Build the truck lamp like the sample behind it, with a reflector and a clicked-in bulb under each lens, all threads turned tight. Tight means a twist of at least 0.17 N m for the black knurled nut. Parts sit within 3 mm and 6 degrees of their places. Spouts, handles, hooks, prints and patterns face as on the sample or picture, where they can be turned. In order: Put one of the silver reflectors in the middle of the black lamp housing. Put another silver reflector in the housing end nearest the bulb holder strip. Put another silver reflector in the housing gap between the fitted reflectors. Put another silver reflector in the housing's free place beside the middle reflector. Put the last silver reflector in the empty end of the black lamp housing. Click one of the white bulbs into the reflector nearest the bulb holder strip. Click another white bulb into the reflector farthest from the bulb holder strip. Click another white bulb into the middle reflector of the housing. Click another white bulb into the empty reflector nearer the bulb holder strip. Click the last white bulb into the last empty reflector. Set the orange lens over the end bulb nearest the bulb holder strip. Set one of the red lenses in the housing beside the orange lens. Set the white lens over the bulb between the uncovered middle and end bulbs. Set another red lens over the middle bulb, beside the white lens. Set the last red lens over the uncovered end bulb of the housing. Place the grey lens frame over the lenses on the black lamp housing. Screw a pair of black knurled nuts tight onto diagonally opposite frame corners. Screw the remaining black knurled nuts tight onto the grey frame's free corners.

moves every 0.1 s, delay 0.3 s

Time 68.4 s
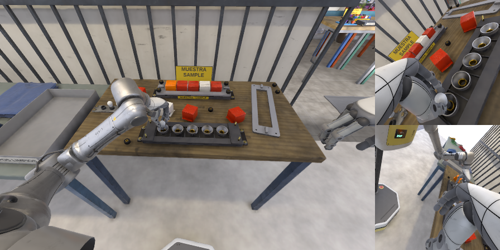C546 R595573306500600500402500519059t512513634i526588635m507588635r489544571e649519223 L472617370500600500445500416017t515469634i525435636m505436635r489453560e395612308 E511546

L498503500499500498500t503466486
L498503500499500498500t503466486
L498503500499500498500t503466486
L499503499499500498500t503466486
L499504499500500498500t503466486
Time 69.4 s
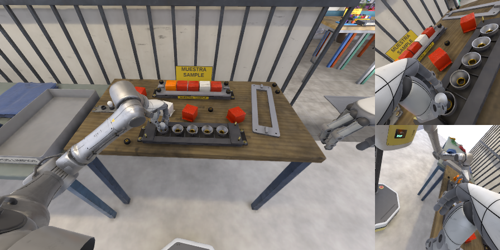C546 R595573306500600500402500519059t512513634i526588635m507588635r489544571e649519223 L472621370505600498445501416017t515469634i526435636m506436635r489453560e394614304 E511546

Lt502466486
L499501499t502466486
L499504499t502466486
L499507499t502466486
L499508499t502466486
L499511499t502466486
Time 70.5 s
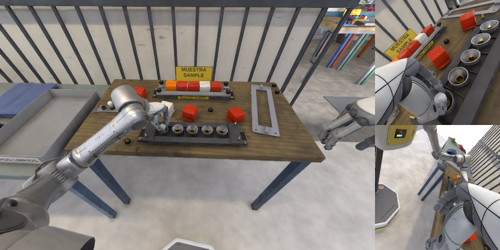C546 R595573306500600500402500519059t512513634i526588635m507588635r489544571e649519224 L472623371505600499445502416017t515469634i526436636m506437634r489453560e394616304 E511546

L499504499t504465486
L499500499t504465486i497519492
L499498499t504465486
Lt504465486
L500499499500500500500t504465486i496518493
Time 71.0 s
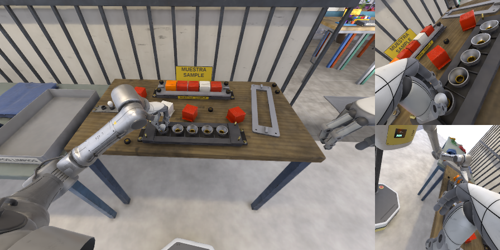C546 R595573306500600500402500519059t512513634i526588635m507588635r489544571e649519224 L472623371505600498445501416017t515470634i526436636m506437634r489453560e394615304 E511546

Lt504465486
Lt504465486
Lt502482495i498509497m500507497
Lt500501500i500501500m500501500
L499500499i500499500m500499500
L499500499
Lt500499500i500499500m500499500
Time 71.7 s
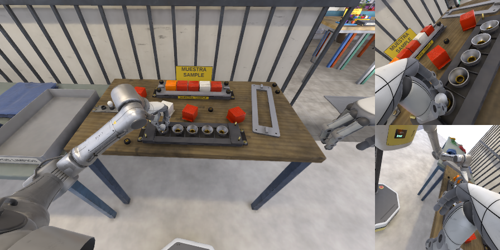C546 R595573306500600500402500519059t512513634i526588635m507588635r489544571e649519223 L472623370505600498445501416018t515471634i527436636m506436634r489453560e394615303 E511546

L499499499t500500499i500499500m500499500
Lt499504499i500495499m500495499
L500498499t499507500i499488499m500489500r500502505
L500494499t499508500i499487499m501486500r500501505
L499486499t499507500i499488500m501488501r500501506
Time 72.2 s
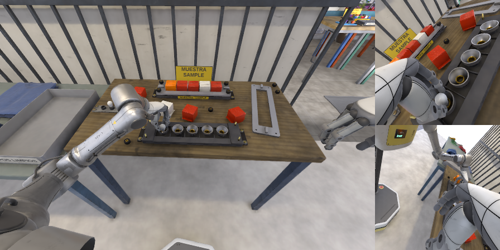C546 R595573306500600500402500519059t512513634i526588635m507588635r489544571e649519223 L472623370505600498445501416023t515473633i527433636m506434634r489453560e394615304 E511546

L493482508500501500500t499503500i499494500r500501505
L483484521500502501500r500501505
R499499499 L474489534500503501500r500502504
L467493542501504501500t500499500
L464494546501505501500
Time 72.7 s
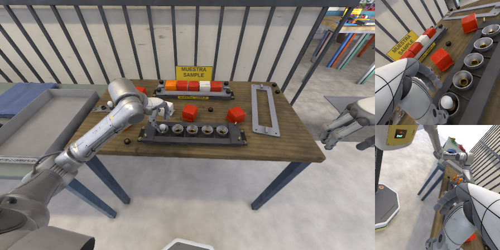C546 R595573306500600500402500519059t512513634i526588635m507588635r489544571e649519223 L469617374504600498444500417047t513482634i526418635m507418635r489455569e393610308 E511546

L464495547502505501500
L465496547502505501500
L465498546502505501500e504483517
L466500544502505501500
L470503539502504501500
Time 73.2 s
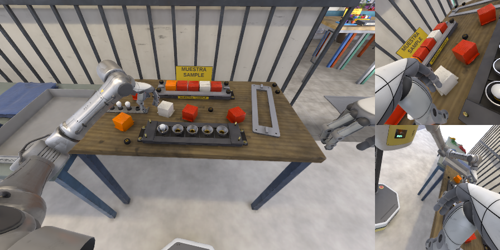C546 R595573306500600500402500519059t512513634i526588635m507588635r489544571e649518223 L453614398502600498437500422047t513481634i525418635m507418635r489457571e389599314 E511546

L476506531502503502500
L484510520
L492510510501501501500
hold
L499501500
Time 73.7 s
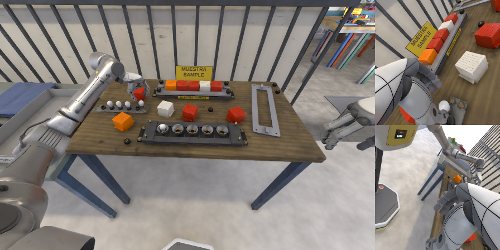C546 R595573305500600500402500519059t512513634i526588635m507588635r489544571e649518222 L439616416500600499432500427047t513481634i525418635m507418635r489457571e392592321 E511546

hold
hold
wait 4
L500504498t500497500i500503500m500503500
L500510498t501496500i500504500m500504500
L500516498i500504500m500504500
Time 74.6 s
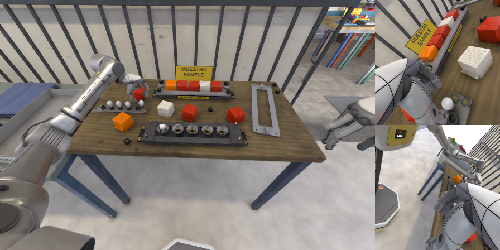C546 R595573305500600500402500519059t512513634i526588635m507588635r489544571e649518222 L438618417500600500432500427047t513481634i525418635m507418635r489457571e393593321 E511546

L500517499t501497500i500504500m500504500
L500512499t500497500i500504500m500504500
Li500504500m500504500
Lt500497500i500504500m500504500
Lt500497500i500504500m500504500
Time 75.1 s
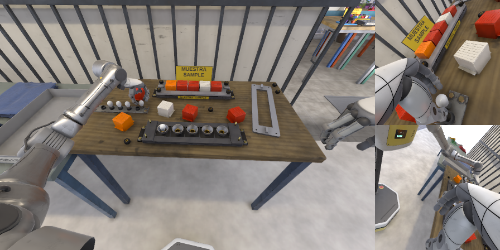C546 R595573305500600500402500519059t512513634i526588635m507588635r489544571e649518222 L438625417500600500432500427036t514476634i525424635m507424635r489457571e393596320 E511546

Lt500497500i500504500m500504500
Lt500497500i500504500m500504500
Lt500497500i500504500m500504500
Lt501497500i500504500m500504500
Lt501496500i500504500m500504500
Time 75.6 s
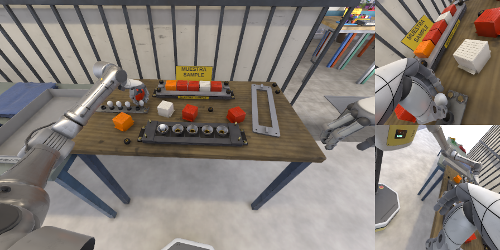C546 R595573305500600500402500519059t512513634i526588635m507588635r489544571e649518222 L438625417500600500432500427025t515472634i525430635m507430635r489457571e393596320 E511546

Lt500501500i500502500m500499500
Lt501488497i499505498m500505498r500500499
L499498499t502475492i498510496m499511495r500500497
L499492499t503470489i498513495m499513494
L501483499t502477492i498511496m499510495r500500497
L505472497t502477492i498512496m500512495r500500497
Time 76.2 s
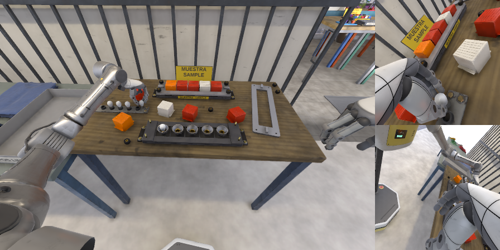C546 R595573305500600500402500519059t512513634i526588635m507588635r489544571e649518222 L438625417500600500432500427020t515470634i525434635m507434635r489457571e393596320 E511546

L511464493t502477492i498513496r500500497
L524464487t502476492r500499497
L536471481t502474491i498514495m499513494r500499497
L546481476t503471489i497515494m499515493r500499497
L549490474t503468487i497517493m499516492r500499497
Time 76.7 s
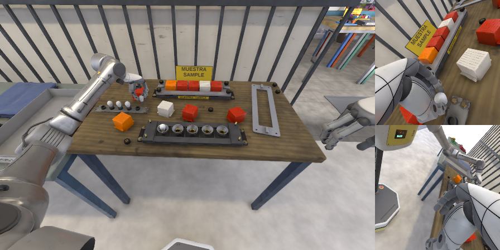C546 R595573305500600500402500519059t512513634i526588635m507588635r489544571e649518222 L441613415500600500432500427018t516468633i526434635m507434635r489457565e393591322 E511546

L550497474t503468487
L550499474t503468487r500499498
L551499474t503468487i497516494r500498499
L550499474t503468487
L550499475t503468487
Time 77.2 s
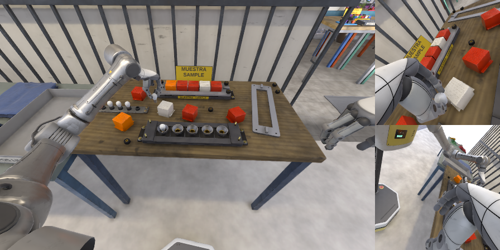C546 R595573306500600500402500519059t512513634i526588635m507588635r489544571e649518222 L465607403499600500432500427017t516468633i526434635m507435635r489455561e400595324 E511546

L550499474t503468487
L550499474t503468487
L550499474t503468487
L550499474t503468487m499515493
L550500474t502468487
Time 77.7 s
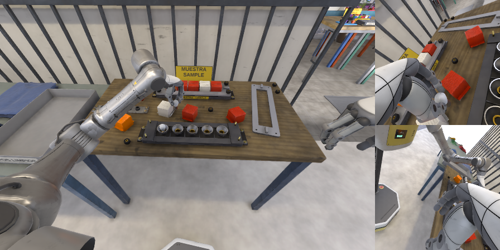C546 R595573306500600500402500519059t512513634i526588635m507588635r489544571e649518222 L492607390499600500432500427017t516468633i526434635m507435635r489453560e414600328 E511546

L549500474t502468487
L549500474t502468487
L547502475t502468487
L544506477t502468487
L538513480t502468487
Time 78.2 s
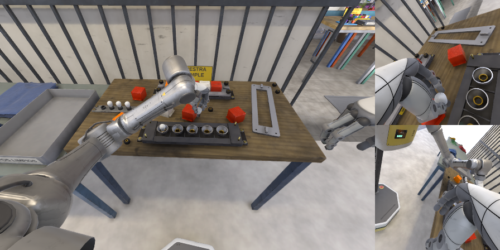C546 R595573306500600500402500519059t512513634i526588635m507588635r489544571e649518222 L518607377499600500432500427017t516468633i526434635m506435635r489453560e433602331 E511546

L530519483500500499500t502468487
L518520489t502468487i497517493
L508518495t502468487
L501510498t502468487
L499503499t502468487
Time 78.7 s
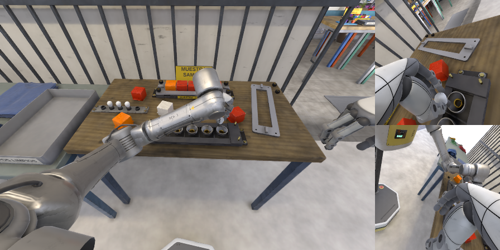C546 R595573306500600500402500519059t512513634i526588635m507588635r489544571e649518223 L538613367500600500432500427017t516468633i526434635m506435635r489453560e446606329 E511546

Lt502468487
Lt502468487
L499499499t502468487
Lt501468487
L498499499t501468487
Lt501468487
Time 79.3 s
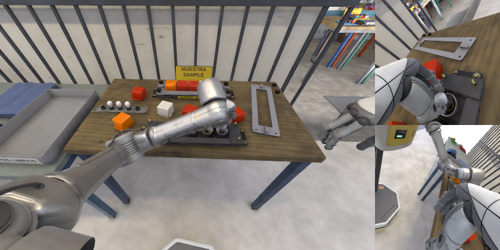C546 R595573306500600500402500519059t512513634i526588635m507588635r489544571e649518223 L539617366500600500432500427017t516468633i526434635m506435635r489453560e446608328 E511546

Lt501468487
Lt501468487
Lt501468487
Lt501468487
L498501499t501468487
L498504498t501468487
L498506498501500500500t501468487
L498507498t501468487
L498505499t501468487
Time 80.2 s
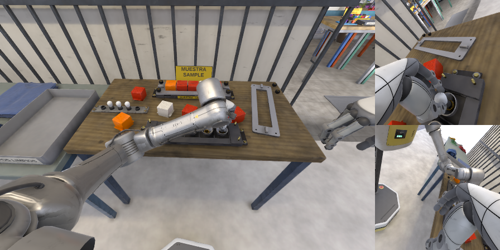C546 R595573306500600500402500519059t512513634i526588635m507588635r489544571e649518223 L539618366500600500432500427017t516468633i526434635m506435635r489453560e445608327 E511546

Lt501468487
L499500499t500468487
Lt500468487
Lt500468487
L499501499t500468487
